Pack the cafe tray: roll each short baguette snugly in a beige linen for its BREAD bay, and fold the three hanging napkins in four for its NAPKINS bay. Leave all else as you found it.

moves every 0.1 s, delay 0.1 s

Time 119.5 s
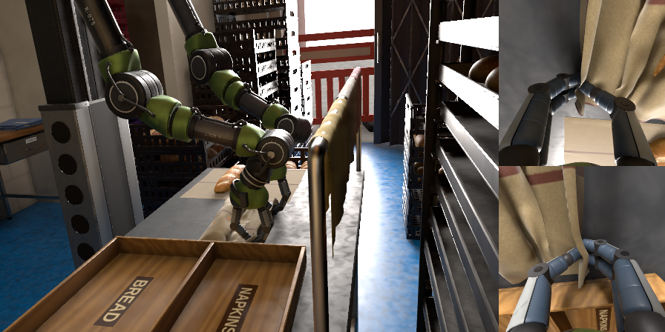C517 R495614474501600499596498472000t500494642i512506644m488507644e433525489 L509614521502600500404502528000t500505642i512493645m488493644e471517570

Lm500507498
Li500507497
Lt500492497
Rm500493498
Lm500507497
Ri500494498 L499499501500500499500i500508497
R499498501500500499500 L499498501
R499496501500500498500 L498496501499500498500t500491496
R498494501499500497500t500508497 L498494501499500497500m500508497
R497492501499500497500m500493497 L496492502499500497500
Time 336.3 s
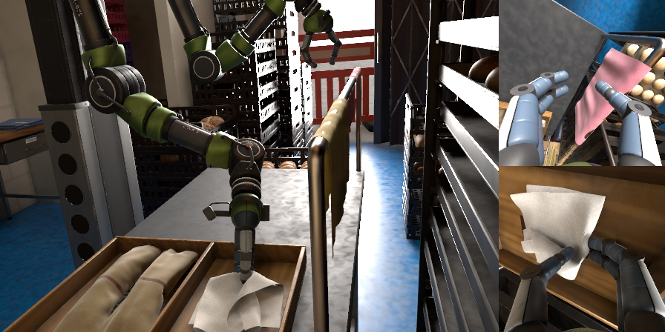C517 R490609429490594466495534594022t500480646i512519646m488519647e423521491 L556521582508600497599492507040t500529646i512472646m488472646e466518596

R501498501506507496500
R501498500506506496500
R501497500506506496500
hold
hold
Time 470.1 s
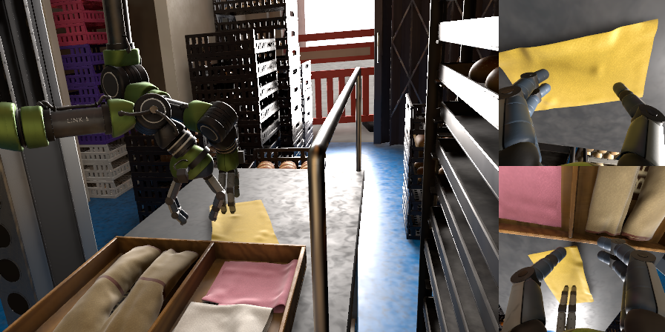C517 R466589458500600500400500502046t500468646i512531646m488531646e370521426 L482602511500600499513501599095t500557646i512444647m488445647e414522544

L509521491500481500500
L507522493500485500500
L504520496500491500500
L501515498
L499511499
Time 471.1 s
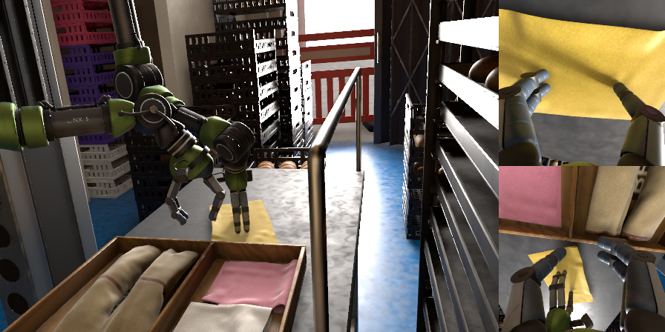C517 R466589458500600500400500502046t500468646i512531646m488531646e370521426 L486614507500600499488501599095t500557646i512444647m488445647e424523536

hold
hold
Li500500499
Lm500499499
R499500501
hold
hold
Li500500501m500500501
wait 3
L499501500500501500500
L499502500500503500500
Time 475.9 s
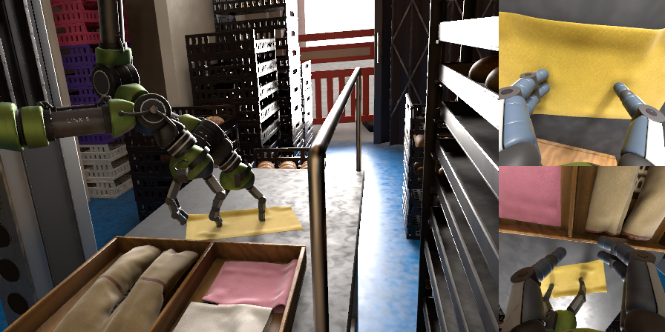C517 R466589459500600500400500502046t500468646i512531646m488531646e370521426 L486614507499600500600501507096t500557646i512444647m488444647e405521550

hold
Lm500501500
Lt500499500
R501500501 L498499500t500492500i500508500m500508500
R502500504 L498494500t500488500i500512500m500512500
R505500509500499500500 L499489501t500488500i500512500m500512500
R509501515500498500500 L500486503t500488500i500512500m500512500
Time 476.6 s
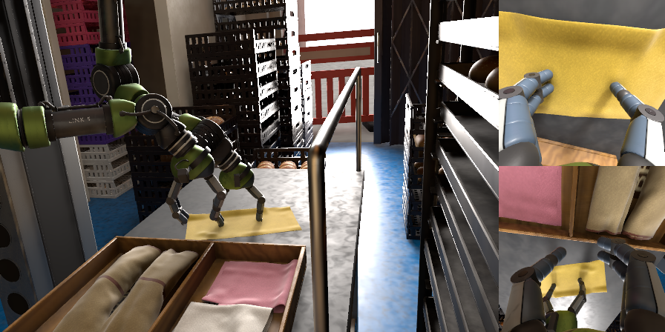C517 R467589459500600500400500502046t500468646i512531646m488531646e371521426 L486613507499600500600501507080t500549646i512452647m488452647e405521550

R512503520 L499486505t500488500i500512500m500512500
R514504524500497500500 L498488507t500488500i500512500m500512500
R515505525500497500500 L498490507t500496500i500503500m500503500
R516506525500497500500 L499492508t500491498i500507499m500507499
R516507525500497500500 L499494509t500498500i500501500m500501500
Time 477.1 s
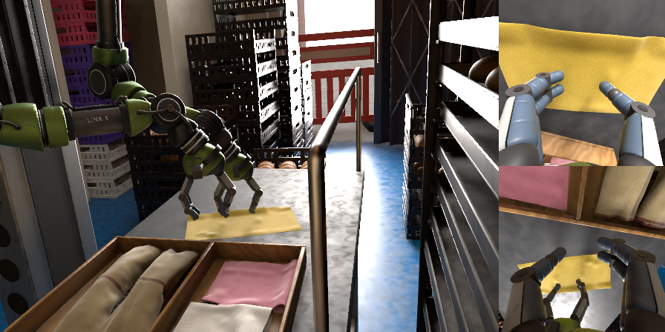C517 R472591469500600500400500499046t500468646i512531646m488531646e378522428 L486608509499600500600501507052t500535646i512466647m488465647e402520551

R515508525500497500500 L498496510500499500500t500494499i500505499m500505499
R515508525500497500500 L497497511t500501501i500501500m500501500
R516509525 L496497513500498500500t500497500i500503500m500503500
R516510526500497500500 L496497513t500502501i500500501m500500501
R517512526 L496498514500498500500
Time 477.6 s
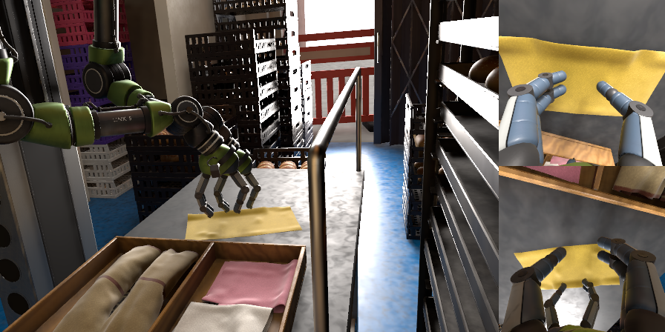C517 R479594479499600499400499495046t500468646i512531646m488531646e389523433 L485606514498600500600502508043t500530645i512470646m488470646e398519552

R516514526501497500500 L497499512i500499500
R515516524501497500500 L498499510500498500500
R512517521 L499501508
R508519517500498500500 L500503506
R505521513500498500500 L500507504
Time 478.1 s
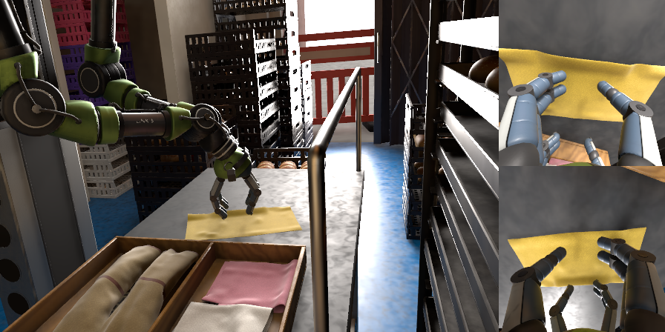C517 R486601490499600500400499491046t500468646i512531646m488531646e399522441 L484606519498600500599502510046t500532646i512469646m488469647e395519551

R503525511 L500510502
R501525507 L499513501
R500521504 L499514501
R500515501 L499512500
R499511500 L499509500
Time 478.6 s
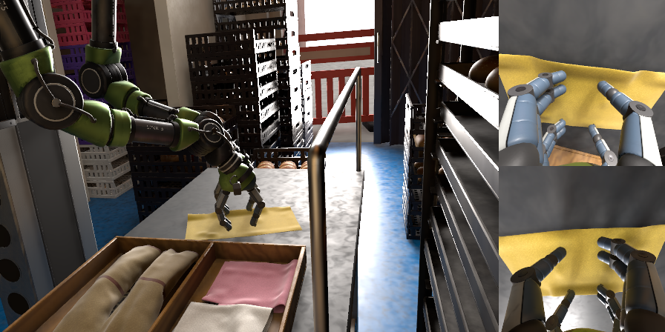C517 R487611494498600500401498489046t500468646i512531646m488531646e406521446 L484611520498600500599502511046t500532646i512469646m488469647e396519550

R499508499 L499507500
R499506500 L499505500
R499503500 L499504500
R499503500 L499503500
hold
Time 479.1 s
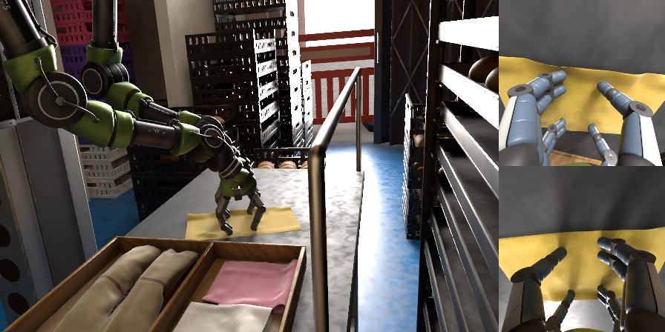C517 R487614494499600500401499489045t500468645i512531646m488531646e407520447 L485614520499600500599501511045t500532646i512469646m488469647e397519550

hold
Lt500501500
hold
Lm500500499
hold
Rt500504500i500496500m500496500 Lt500497500i500504500m500505499
Rt500512500i500488500m500488500 Lt500489500i500512500m500511500
R498503499
Rt500501500i500499500m500499500 Lt500499500i500501500m500500501
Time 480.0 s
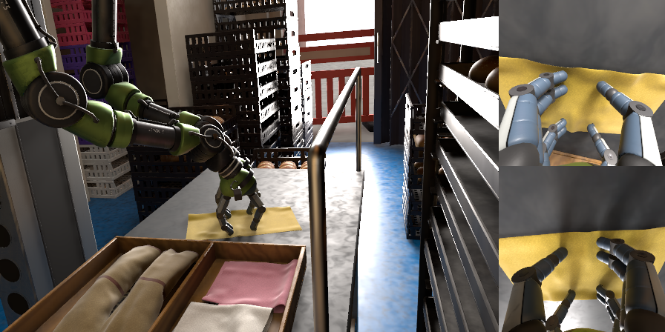C517 R487614494499600500401499489038t500472645i512528646m488527647e407520447 L485614520499600500599501511039t500529645i512472646m488473646e397519550

Rt500504499i500497499m500497499 Lt500496499i500503499m500503499
Rt500507498i500494499m500494499 Lt500493498i500506498m500506498
Rt500508498m500493499 L498502500m500506499
hold
Rt500504500i500497500m500497500 Lt500497500m500503500
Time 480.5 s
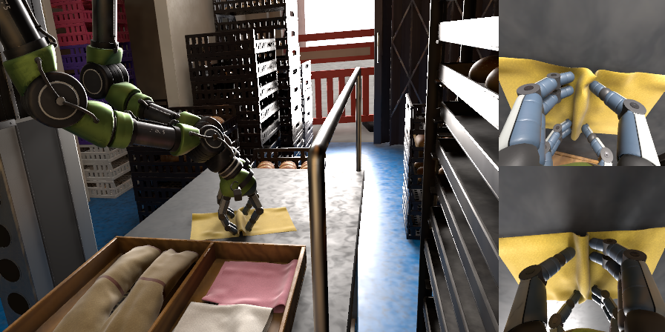C517 R487614494499600500401499489017t500483643i512518645m488518645e407520447 L485614520499600500599501511019t500518643i512482645m488482645e398520550

Ri500498500m500497500 Li500502500
Rt500502500i500498500 L499501500t500498500i500502500m500502500
Lt500498500i500502500m500502500
Rt500500501i500500501 Lt500498500i500502500m500502500
Rt500498501i500501501m500501501 Lt500498500i500502500m500502500
Lm500502500
Rt500498501i500501501
Rt500498501 Lt500501501i500499501m500500501
Rt500497501i500502501m500502501 Lt500502501m500499501
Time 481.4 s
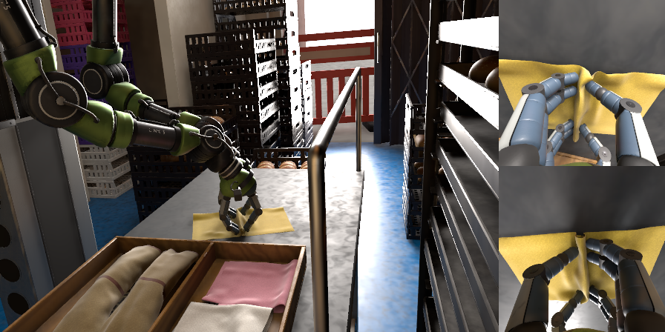C517 R487614494499600500401499489011t500486644i512514645m488514646e407520447 L485614519498600500599502511011t500514643i512486645m488486645e398520550

Lt500503501i500498501
hold
Rt500498501 Lt500503502m500498501
Li500498501
Rt500501500i500499500m500499500 Lt500499500i500501500m500501500
Rt500505498i500496499m500496499 Lt500495499i500505499m500504499
Rt500509497i500493498m500493498 Lt500491496i500508497m500508497
Rt500509497i500493498m500493498 Lt500491497i500508498
Rm500494498 Lm500506498
Rt500507497i500495499 Lt500496499i500504499
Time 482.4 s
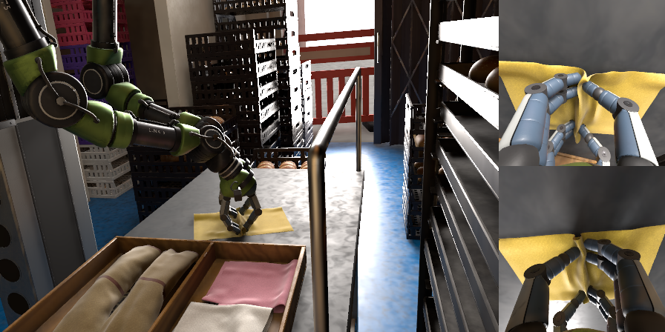C517 R487614494499600500401499489003t500490643i512510644m488510644e407520447 L485615520498600500599502511000t500508642i512491644m488491644e398520549

Rt500506498m500495499 Lt500496499i500504499m500504500
hold
Lm500504499
Rt500506498i500496499 Lt500495498i500504499m500504499
Li500505499
Ri500495499m500495498
Lt500494498m500505498
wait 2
R499501499t500507497 L499500500i500505498
R499500499 L499499500
R499498499 L499497500
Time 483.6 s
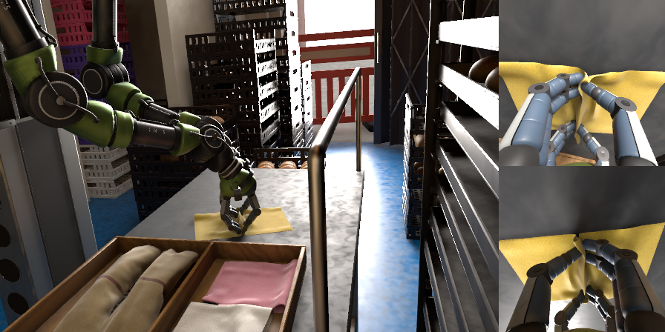C517 R487614494499600500401499489000t500492643i512509644m488509645e407520447 L484614520498600500599502511000t500507642i512493645m488493644e398520550

R499496499m500494498 L499494500
R499493499 L499492500
R499490499 L499490500
R499487499i500495498 L499487500
R498485499 L499485500
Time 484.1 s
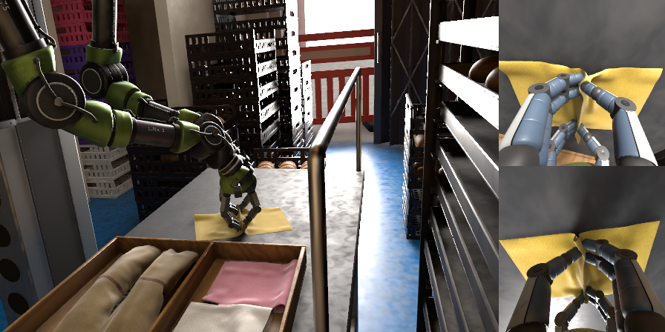C517 R487611494499600500401499489000t500492643i512508645m488509645e406520446 L485612520498600500599502511000t500506642i512493645m488493644e397519550

R498482499 L499482500t500494498
R499480499 L499480499
R499477500 L499477500m500505498
R499475500 L499475500500500499500i500506498
R499473500 L499473500t500494497m500506498
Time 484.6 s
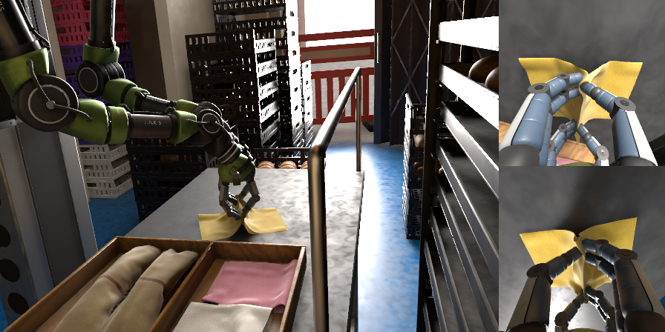C517 R487603494499600500401499489000t500492643i512508645m488509645e404521444 L484603520498600500599502511000t500506643i512493645m488493644e394518551

R499472499 L499472500
R499471499 L499471500
R499470499 L499470500
R499470500 L499470500t500493497
R499470499 L499470500
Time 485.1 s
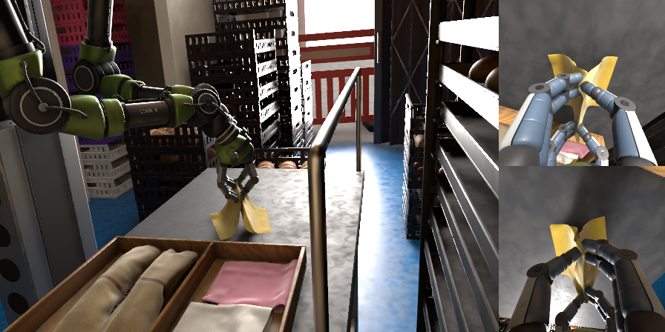C517 R487591494499600500401499489000t500492643i512508645m488509645e401522442 L485591520499600499599501511000t500506643i512493645m488493645e391517553

R499470499500501499500 L499471500
R499471499 L499471499
R499471498 L499471498500501499500
R499471497 L499471497
R499472496500501500500 L500472496
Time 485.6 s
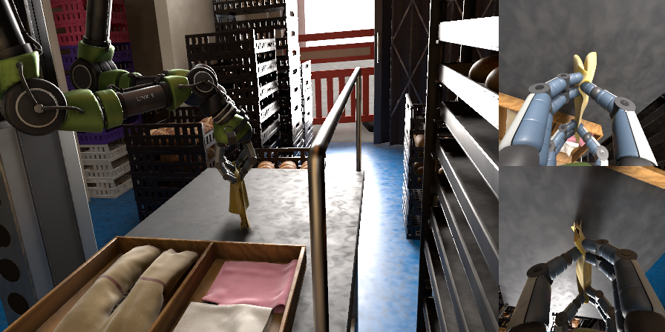C517 R487580494500600500401500490000t500492643i512508645m488509645e400522441 L485580519499600499599501510000t500506643i512493645m488493645e389516554

R499473495 L500473495501501500500
R499475492500503500500 L501475492501503500500
R499477488500505500500 L502477488500504500500
R499479480500507500500 L503479481500505500500
R499480473500507500500 L503479474500505500500
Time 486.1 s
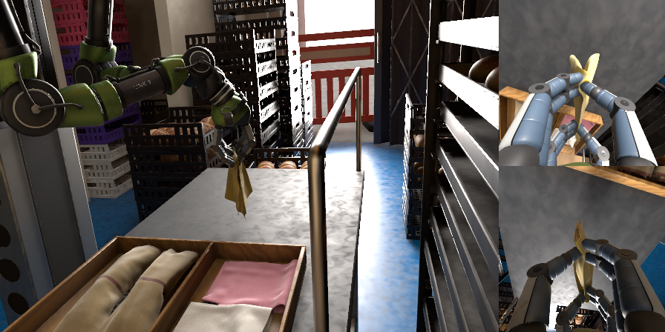C517 R487568490500600500400500494000t500492643i512508645m488509645e399522441 L485568516500600500600500507000t500506643i512493645m488493645e391517554

R499481465500508500500 L504480466500505500500
R498482461499508500500 L504482461500505500500
R498486459499508500500 L504485459500506500500
R497489459499508500500 L503489458500506500500
R497493460500508500500 L503493460500506500500
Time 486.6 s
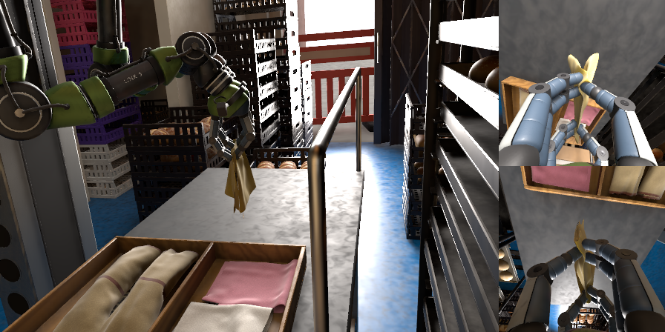C517 R487561475500600500400500506000t500492643i512508645m488509645e395523437 L488561501500600500600500499000t500506643i512493645m488493645e401520553

R497495461500508500500 L502496462500505500500
R497497463500508500500 L502498463499505501500
R496498463499508500500 L501498463499506501500
R496499463499507500500 L501498463499506500500
R496499464499507500500 L501498463500506500500
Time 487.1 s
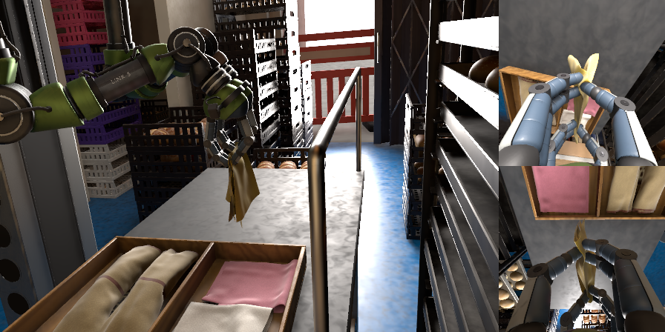C517 R487559461500600501401500516000t500492643i512508644m488509645e390523434 L489559486500600500600500491000t500506643i512493645m488493645e412522547

R496499465500507500500 L501499465500505500500
R496499467500507500500 L501499467500504500500
R496498470500506499500 L500500470500504500500
R496499473499505500500 L500499472499504500500
R496499476499505500500 L500499476499503500500
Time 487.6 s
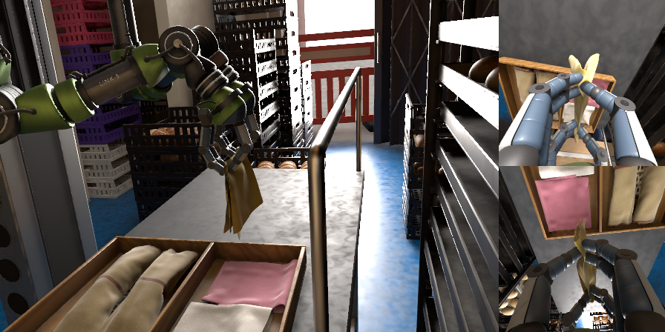C517 R486559445500600501404500527000t500492643i512508644m488509645e387523433 L490559470500600500599500483000t500506643i512493645m488493645e420523539

R497499479499504500500 L499499479499503500500
R497499482499504500500 L500499482
R498499485 L499500485500502500500
R498500489500502500500 L500499488500502500500
R498500492500502500500 L499500492
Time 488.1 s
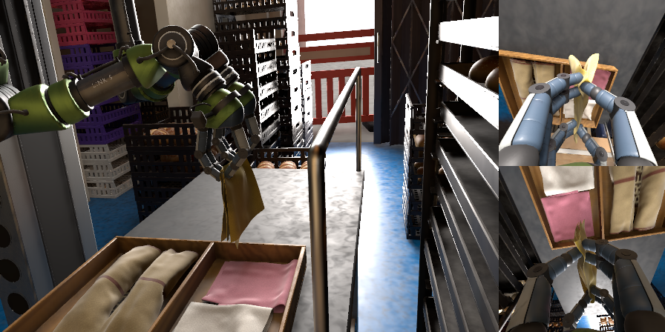C517 R485559436500600500405500532000t500492643i512508644m488509645e385523433 L491559461500600500598500480000t500506643i512493645m488493645e424523534

hold
hold
hold
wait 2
R498499499 L498499500
R496499498 L497499498
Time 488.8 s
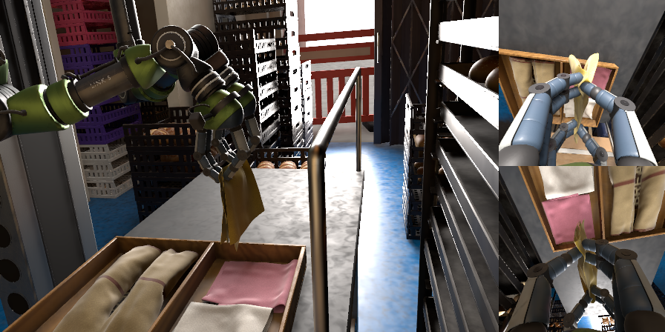C517 R485559434500600500406500533000t500492643i512508644m488509645e385523433 L491559460500600500598500479000t500506643i512493645m488493645e425522532

R493499496 L494499496
R491500495 L491500495500501501500
R488500493500501501500 L488500493
R486500491 L487500491
R484500489501502502500 L485501490501501502500
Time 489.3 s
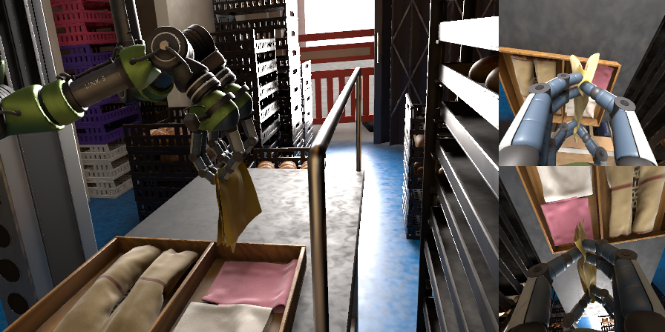C517 R482559433499600500406499534000t500493643i512508644m488509645e382523433 L488559458499600500598501478000t500506643i512493645m488493645e425522532

R482501489501502502500 L483501489
R480502489501502503500 L481502489501501503500
R478502489 L479502489
R477503490500502503500 L478503490500501503500
R477504491500502503500 L478504491500501503500
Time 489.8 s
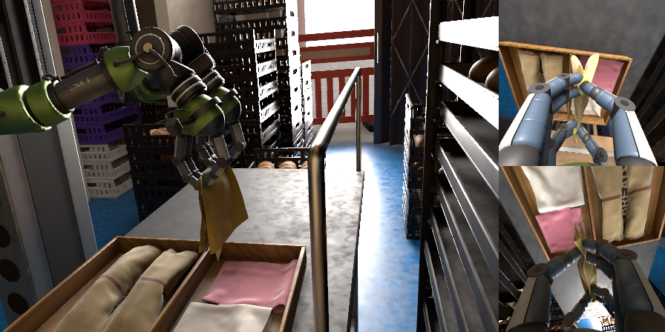C517 R475560428496600501407496536000t500493643i512508644m488509645e376522433 L481560453496600501597504477000t500506643i512493645m488493645e425522530

R477505494500502503500 L478505494501501503500
R476507495501501503500 L477507496501501503500
R475510497501501503500 L476510497501501503500
R474513498501500503500 L474514498501501504500
R475516499500500504500 L475517500501500504500
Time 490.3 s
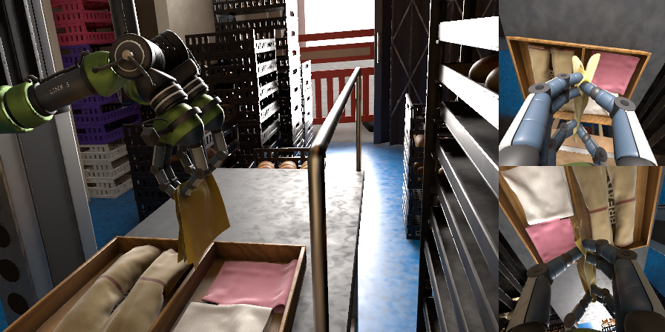C517 R465562424492600502408492538000t500493643i512508644m488509645e369521435 L472562450492600502597508475000t500506643i512493645m488493645e424522530

R478518500500500504500 L478518501501500504500
R485518500501500504500 L485518501i500507497
R493516500501500503500 L493516500500500503500
R505514498501500503500 L505514498500500503500
R515513496 L515513496501500503500
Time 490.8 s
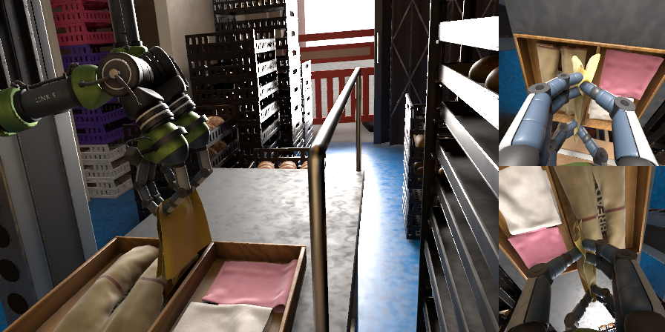C517 R457570424487599503408486538000t500493643i512508644m488509645e363519435 L464570449487599503596513475000t500506643i512493645m488493645e423522531

R523512493500500502500 L523512494
R526512492500500502500 L526512493500500502500
R526511493 L527511493500500502500
R525510494501500501500 L525510494
R524509494 L524509495
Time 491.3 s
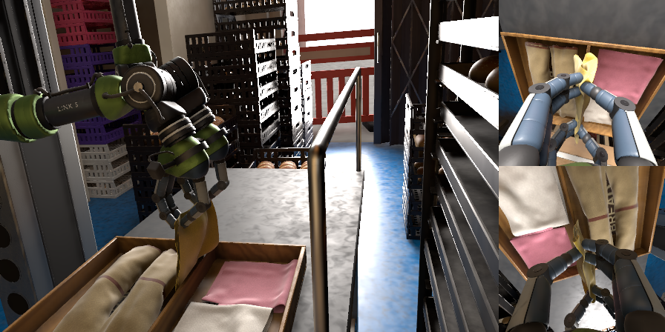C517 R466575421483598504409483538000t500493643i512508644m488509645e374522435 L473576446483598504595517475000t500506643i512493645m488493645e427522526

R523509494 L522509495500500500500
R522510494500500501500 L523510495
R522510494 L522511495500500501500
R522511494 L522512495
R521513495 L521513495
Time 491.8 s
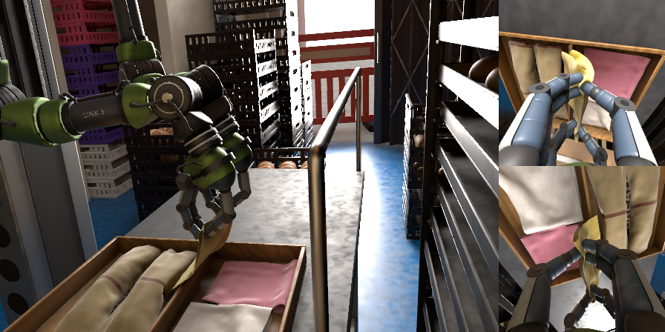C517 R476580419482598505409481537000t500493643i512508644m488509645e385523434 L483580444482598505595519475000t500506643i512493645m488493645e432520520

R519515495500500500500 L520514495500500500500
R518516495 L518515495
R517517495500500501500 L517517496500500501500
R517518496 L517518496
R516518496 L516519497
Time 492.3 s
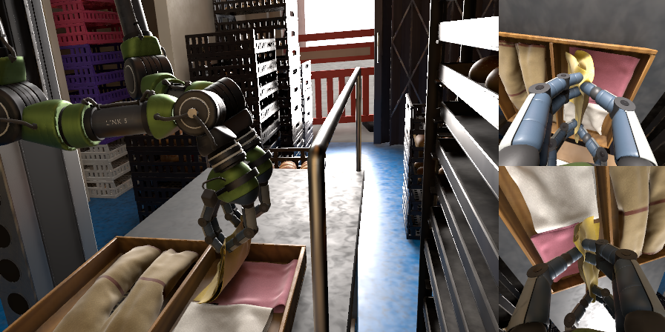C517 R485587416481598505409480537000t500493643i512508644m488509645e394523433 L492587441481598505595520475000t500506643i512493645m488493645e437518514

R515519496 L515519497
R513518497 L513518497
R511517497 L511517497
R509515498 L510515498500500500500
R508514498 L509514499
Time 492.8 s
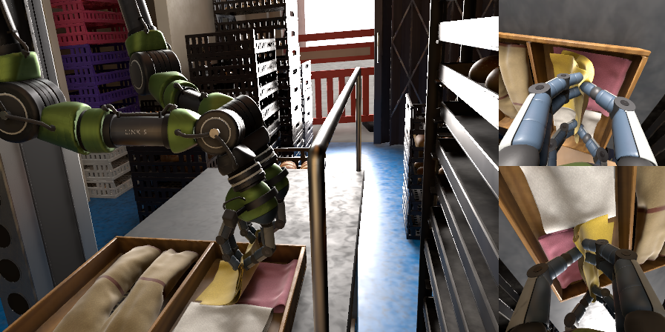C517 R492595415480598505410479537000t500493643i512508644m488509645e402522431 L498595440480598505595521476000t500506643i512493645m488493645e443515509

R507513499500500500500 L507513499
R506512499 L506512500
R505510499 L505510500
R504508499 L504508500
R502506500 L502506500
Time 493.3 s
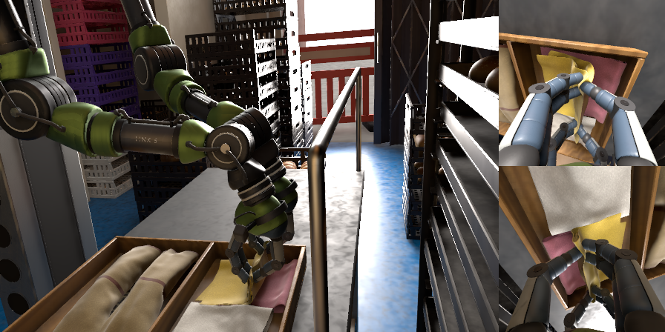C517 R495601414480598505410479537000t500493643i512508644m488509645e407521431 L502601439479598505595521476000t500506643i512493645m488493645e447512505

R502503500 L501504500
hold
R500500500 L500500501
hold
hold
hold
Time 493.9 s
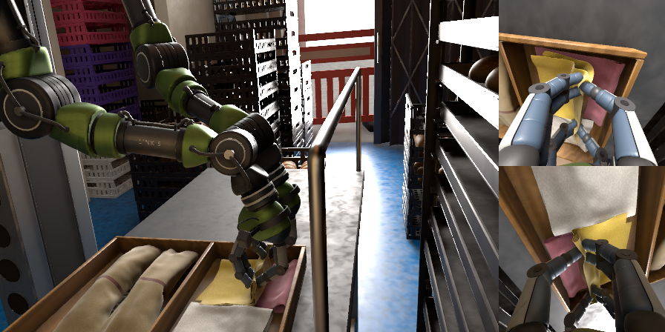C517 R496603414480598505410479537000t500493643i512508644m488509645e409521430 L503603439480598505595521476000t500506643i512493645m488493645e448511503

hold
L499499503
hold
hold
L499499502
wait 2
R501500500 L501500501
R504502499 L504502500
